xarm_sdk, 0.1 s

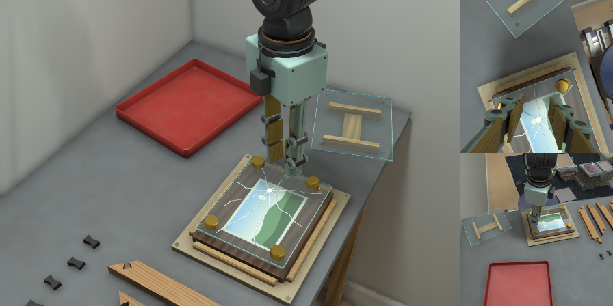R 729 -211 102, -8 0 -100, -88 47 7, 44. Camera 456 507 808, 35 -65 -68, -87 -49 2
arm.set_servo_cartesian([728.7, -211.0, 102.3, 175.8, -2.1, -117.8])
arm.set_gripper_position(212)

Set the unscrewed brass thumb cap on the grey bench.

arm.set_servo_cartesian([715.3, -214.3, 101.4, 173.8, -6.4, -136.6])
